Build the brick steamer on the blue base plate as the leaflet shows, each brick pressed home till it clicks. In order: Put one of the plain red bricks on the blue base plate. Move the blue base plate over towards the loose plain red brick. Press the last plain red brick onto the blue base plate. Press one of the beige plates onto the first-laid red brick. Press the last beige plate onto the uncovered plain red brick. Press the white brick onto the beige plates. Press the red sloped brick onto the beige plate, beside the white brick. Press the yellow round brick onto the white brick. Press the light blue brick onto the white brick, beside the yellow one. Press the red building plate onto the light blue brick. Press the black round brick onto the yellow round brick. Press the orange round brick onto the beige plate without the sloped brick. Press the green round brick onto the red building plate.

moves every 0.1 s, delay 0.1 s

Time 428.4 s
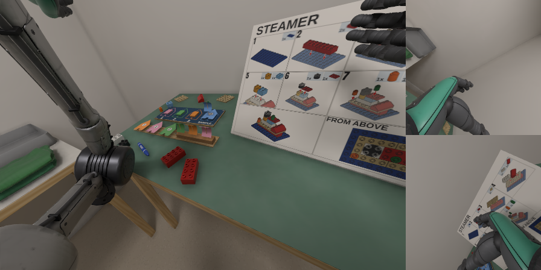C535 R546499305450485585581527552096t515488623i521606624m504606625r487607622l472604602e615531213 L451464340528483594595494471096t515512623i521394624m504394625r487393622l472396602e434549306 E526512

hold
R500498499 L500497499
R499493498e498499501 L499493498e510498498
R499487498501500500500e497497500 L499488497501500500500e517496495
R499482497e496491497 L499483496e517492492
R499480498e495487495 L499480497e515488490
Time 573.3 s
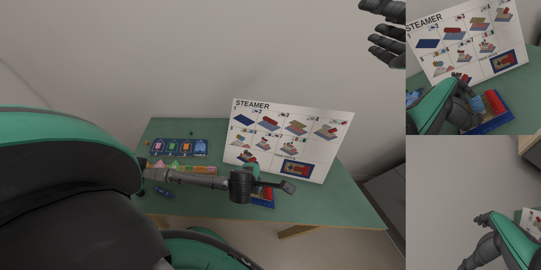C547 R582510334467485593589527536096t515488623i521606624m504606625r487607622l472604602e615551219 L547625304533594491473500404025t515481625i515425625m507456574r490460565l478461559e441593303 E534544

L501495499e504499502
L501505500
L500507500
hold
hold
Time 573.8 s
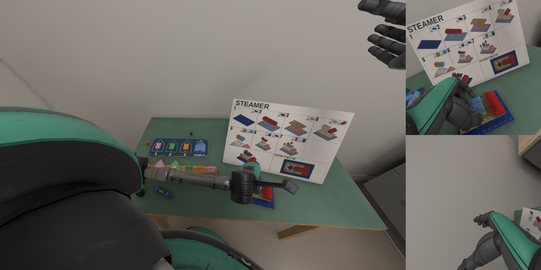C547 R582510334467485593589527536096t515488623i521606624m504606625r487607622l472604602e615551219 L547624304533594491475500403025t515481625i515425625m507456574r490460566l479461560e442593303 E534544

Lt500497500i500502500
Lt500495500i500504500
Lt500495500i500504500
Lt500495500i500504500
Lt500495500i500504500
Lt500495500i500504500
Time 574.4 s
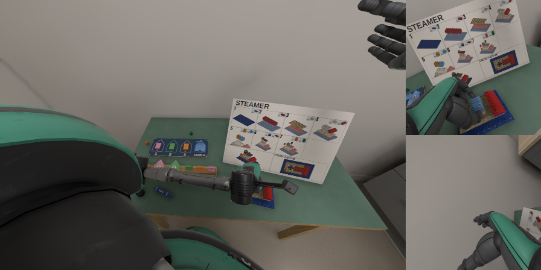C547 R582510334467485593589527536096t515488623i521606624m504606625r487607622l472604602e615551219 L547624304533594491475500403018t515476625i515429625m507456574r490460566l479461560e442593303 E534544

Lt500499500i500501500
Lt501491498i501509498m500500499r500500498l500500499
Lt501483495i502517495m500500497r500500497l500500497
Lt502477493i503522493l501500497
Lm500500497r500500497
Lt502478493i503523493m500500497r500500497l501499497
Lm500500497
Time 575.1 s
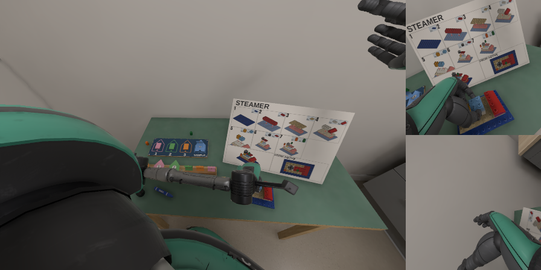C547 R582510334467485593589527536096t515488623i521606624m504606625r487607622l472604602e615551219 L547624304533594491475500403013t515472624i515432625m507456571r490460563l479461557e442593303 E534544

Lm500500497r500500497l500500498
Lm500500497r500499497l500500498
L500499500
L501497500m500500497r500499497l500499498
L502494500
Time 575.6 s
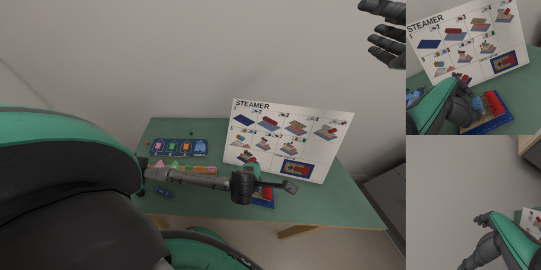C547 R582510334467485593589527536096t515488623i521606624m504606625r487607622l472604602e615551219 L547624304533594491475500403013t515473624i515432625m507456566r490459559l479460553e442593303 E534544

hold
L500498500m500499498r500499499l500499499
hold
hold
L499501499500502500500
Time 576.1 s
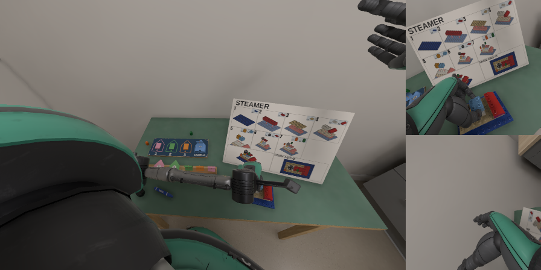C547 R582510334467485593589527536096t515488623i521606624m504606625r487607622l472604602e615551219 L547622304533594491475500403014t515473624i515432625m507455563r490458556l478459551e442593303 E534544

L499503499500503500500
L499504499
L499504500
L499503500
L499502501
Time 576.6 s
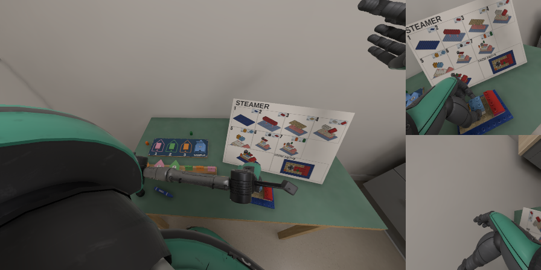C547 R582510334467485593589527536096t515488623i521606624m504606625r487607622l472604602e615551219 L547624304533594491472500404014t515473624i515432625m507455563r490458556l478459551e441593303 E534544

hold
L500500501
L500500500t501477493r499499499
L499500498
L500500498
L500501500
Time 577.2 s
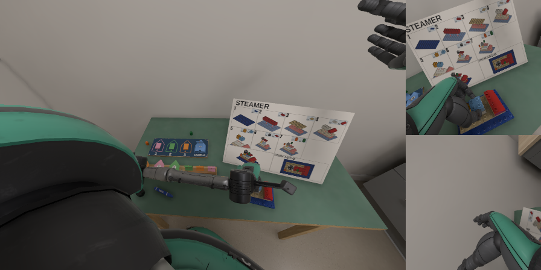C547 R582510334467485593589527536096t515488623i521606624m504606625r487607622l472604602e615551219 L547624304533594491472500404014t515473624i515432625m507455563r490457556l478459551e441593303 E534544

L500503501
L500507501
L500509500
L499511500
hold
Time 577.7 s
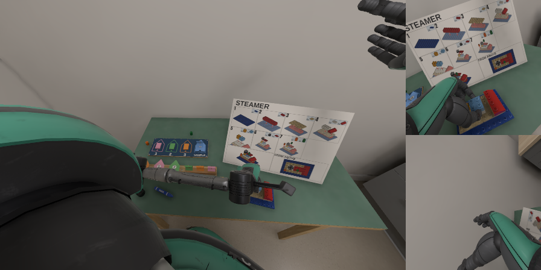C547 R582510334467485593589527536096t515488623i521606624m504606625r487607622l472604602e615552219 L547625304534594491472500404014t515473624i515432625m507455563r490457556l478459551e441593303 E534544

L500508501499500501500
L500504501
L500500500t500483495i503517495
L500499500t500494499i501506499
Lt500501500i500499500
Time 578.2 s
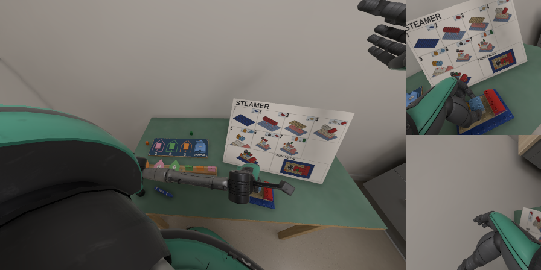C547 R582510334467485593589527536096t515488623i521606624m504606625r487607622l472604602e615552219 L547625304533594490472500404014t515473625i515432625m507455563r490457556l478459551e440593303 E534544

L500500500
Lt500501500i500498500
Lt500502500i500498500
Lt500506500i500494500m500500502r500501501l500501501
Lt500507500i500494500m500501506r500501502l501502503
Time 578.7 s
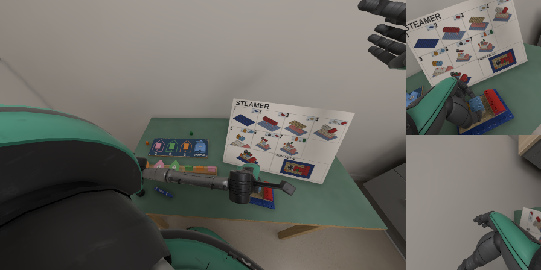C547 R582510334467485593589527536096t515488623i521606624m504606625r487607622l472604602e615551219 L547625304533594490472500404018t515476625i515430625m507455563r490457556l478459551e440593303 E534544

Lt500505500i500497500m500502507r500502506l501502505
Lt500502500m499501507r500501504
Lm499500506
Lr500500502l500500502
hold
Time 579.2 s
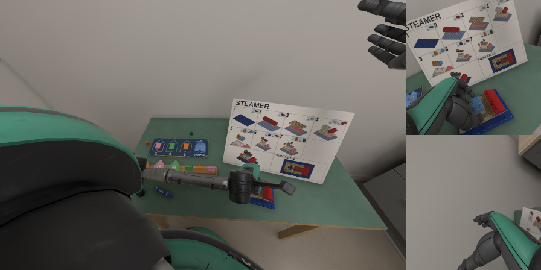C547 R582510334467485593589527536096t515488623i521606624m504606625r487607622l472604602e615551219 L547625304533594490472500404026t515482625i515425625m506457572r490459561l479461556e440593303 E534544

Lr500500502l500500502
Lr500500502
L500498500m500500501r500500502l501500502
L499488501r500500502
L498477504r500500502e501495509
L491470513500501499500
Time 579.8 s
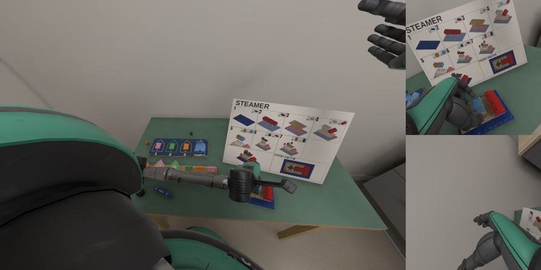C547 R582510334467485593589527536096t515488623i521606624m504606625r487607622l472604602e615551219 L547622304533594490472500404026t515482625i515425625m506457574r490459565l479461559e441593303 E534544

L485466523500502499500t500502500i500498500
L479466530499502499500
L477469534499502498500i500498500
L475471536499503498500e466468514
L475472537500503498500e464464513
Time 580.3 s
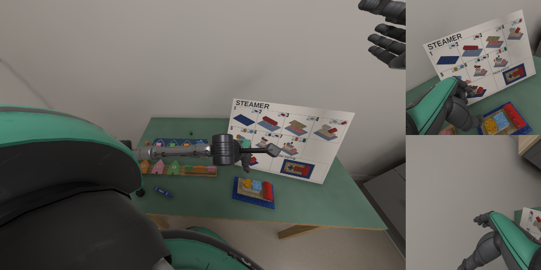C547 R582510334467485593589527536096t515488623i521606624m504606625r487607622l472604602e615551219 L537605318535593488469499405029t515484625i515423625m506457574r490459566l479461559e431583310 E534544

L475473537500503497500
L475474537499502498500
L474474537499502498500
L474474537499503498500
L474474537499503498500
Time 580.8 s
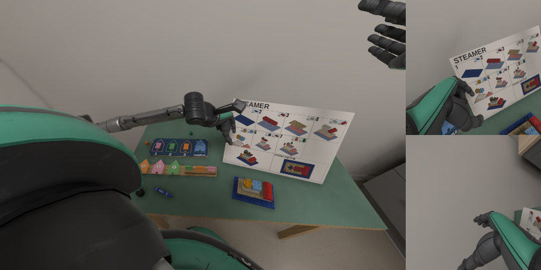C547 R582510334467485593589527536096t515488623i521606624m504606625r487607622l472604602e615551219 L524591338538591485464500407029t515484625i515422625m506457574r490459566l479461559e413564315 E534544

L475473537499502498500
L476474536499502498500
L477475535499503498500
L480479529500502498500
L485483522500501498500
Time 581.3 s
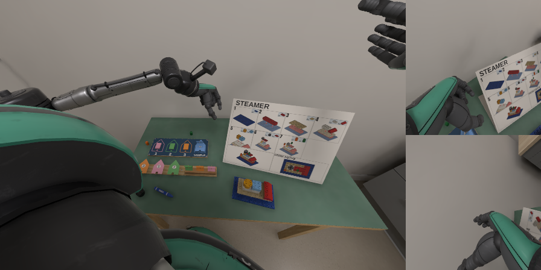C547 R582510334467485593589527536096t515488623i521606624m504606625r487607622l472604602e615551219 L511577358540590482459500409029t515484625i515422625m506457574r490459566l479461559e402544312 E534544

L491491512
hold
L500500500
hold
hold
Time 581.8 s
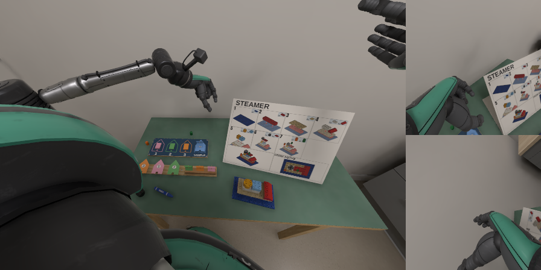C547 R582510334467485593589527536096t515488623i521606624m504606625r487607622l472604602e615551219 L508574362541589482459500409029t515484625i515422625m506457574r490459566l479461559e400539311 E534544

B500497504
B499491512
B498484522
B497478530
B497472538
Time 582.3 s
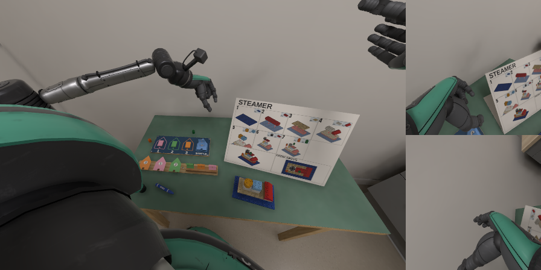C547 R582510334467486593589527536096t515488623i521606624m504606625r487607622l472604602e614551217 L508574362541589481459500409029t515484625i515422625m506457574r490459566l479461559e401539313 E534544

B497466546
B497460554
B496456560
B496452566
B496448571
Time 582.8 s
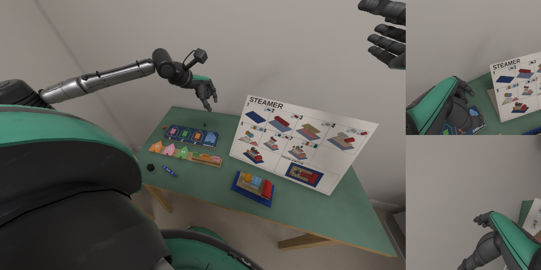C547 R582510334467485593589527536096t515488623i521606624m504606625r487607622l472604602e613551217 L508574362541589482459500409029t515484625i515422625m506457574r490459566l479461559e401539315 E534544

B497444575
B497442578
B496441581
B496440582
B496440582
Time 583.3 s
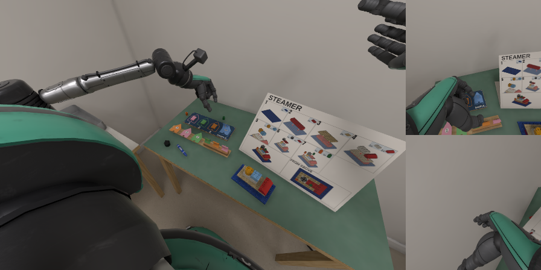C547 R582510334467485593589527536096t515488623i521606624m504606625r487607622l472604602e612551217 L508574362541589482459500409029t515484625i515422625m506457574r490459566l479461559e401539317 E534544

B497440582
B496441580
B496443577
B496446573
B497449569
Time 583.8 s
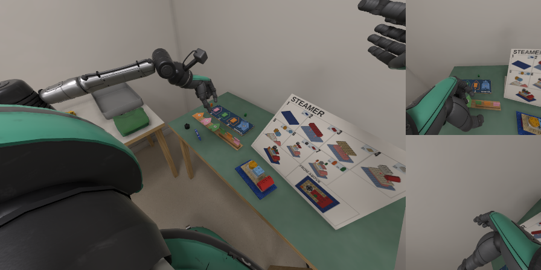C547 R582510334467485593589527536096t515488623i521606624m504606625r487607622l472604602e612551218 L508574362541589482459500409029t515484625i515422625m506457574r490459566l479461559e401539316 E534544

B497453564
B497458558
B497463551
B497468544
B497474536
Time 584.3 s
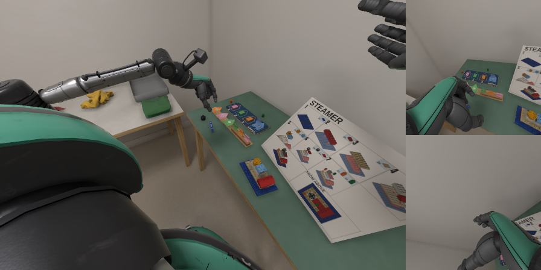C547 R582510334467485593589527536096t515488623i521606624m504606625r487607622l472604602e613551218 L508574362541589482459500409029t515484625i515422625m506457574r490459566l479461559e400539314 E534544

B497481527
B498487518
B499493509
hold
hold
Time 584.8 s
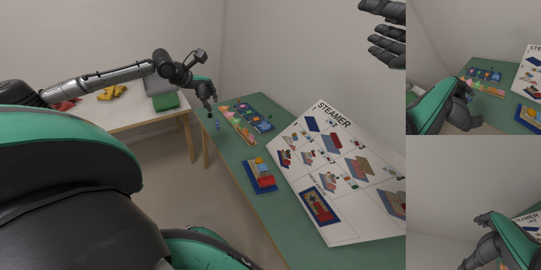C547 R582510334467485593589527536096t515488623i521606624m504606625r487607622l472604602e615551219 L508574362541589482459500409029t515484625i515422625m506457574r490459566l479461559e400539312 E534544

hold
hold
hold
R501500499 L500500499
R500505500e499509502 L500505500e500504500
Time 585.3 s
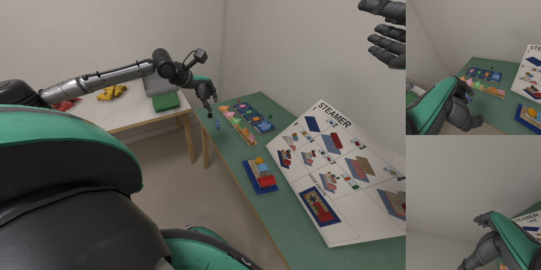C547 R582510334467485593589527536096t515488623i521606624m504606625r487607622l472604602e615551219 L508574362541589482459500409029t515484625i515422625m506457574r490459566l479461559e400539311 E534544

R500512501e498520505 L500512501e500509501
R500520502e499529507 L500520501e500512502
R501524502e500533507 L501524501e500510502
R501529501e500535506 L501528500499500500500e500509502
R501528500500500501500e500534505 L500527500e500507502
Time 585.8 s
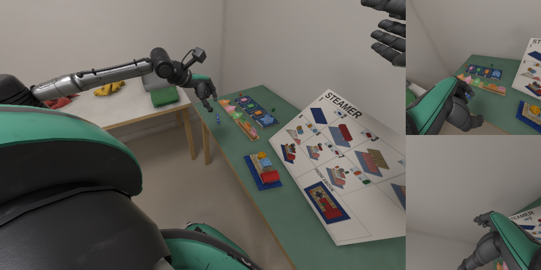C548 R581511332466486593589527536096t515488623i521606624m504606625r487607622l472604602e613554218 L506575359541589481459500409029t515484625i515422625m506457574r490459566l479461559e399534309 E534544

R500524500e501530506 L500524500e501505501
R499520500500500500500e502527507 L500520500e501503501
R500520500e502527507 L500522499e502503501
R500520500e502527506 L500520500e502504500
R500518500e503525506 L500518500e502505500
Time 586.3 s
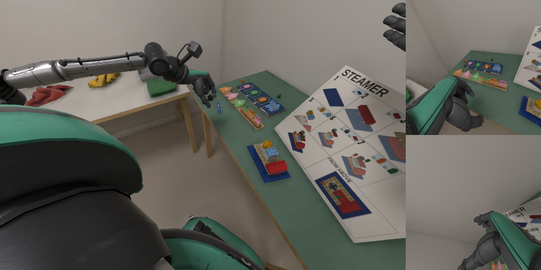C551 R578511328466486593589528536096t515488623i521606624m504606625r487607622l472604602e611557217 L503575355541589481459499409029t515484625i515422625m506457574r490459566l479461559e396524305 E534544

R500518499e503524506 L500518500e502506500
R500519499e503525507 L500518500e502507499
R499516499e503525509 L499517499e502507498
R499511498e504522511 L499512499e502507496
R498505498501500499500e503515509 L499505499501500500500e501506496
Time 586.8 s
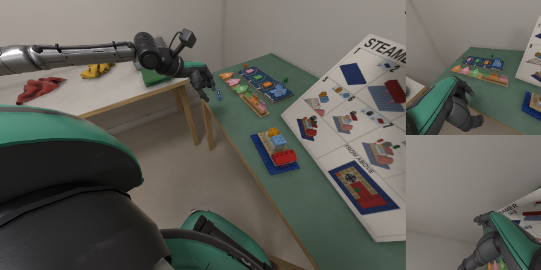C553 R574507323466486593589528537096t515488623i521606624m504606625r487607622l472604602e609557216 L499571350541589481460499408029t515484625i515422625m506457574r490459566l479461559e393514299 E534544

R498499498 L500500499
hold
hold
hold
hold
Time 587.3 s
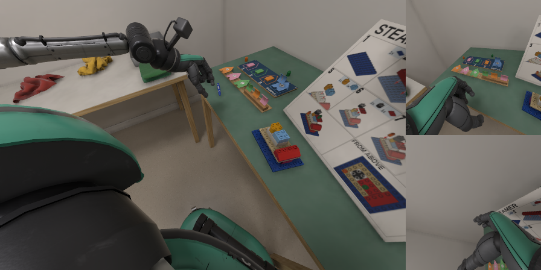C554 R573504322466485593589526537096t515488623i521606624m504606625r487607622l472604602e609557218 L498568349541589482460500408029t515484625i515422625m506457574r490459566l479461559e393512297 E534544

E491498
E468493
E435485
E403477
E383472
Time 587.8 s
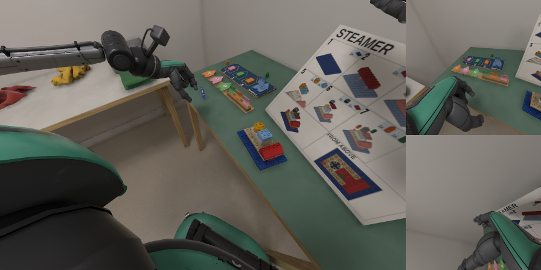C553 R558504331452485586582527551096t515488623i521606624m504606625r487607622l472604602e610557234 L479568346544589489475500403029t515484625i515422625m506457574r490459566l479461559e384512278 E525542

E380472
E396475
E428483
hold
hold
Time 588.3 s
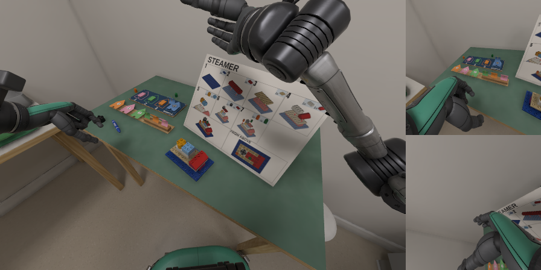C547 R499506345415485550545527585096t515488623i521606624m504606625r487607622l472604602e593559287 L424570318543589512527500404029t515484625i515422625m506457574r490459566l479461559e375514211 E494534

hold
hold
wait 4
R499501499499499501500
R496502499497497501500
R493503498496495502500e501498500
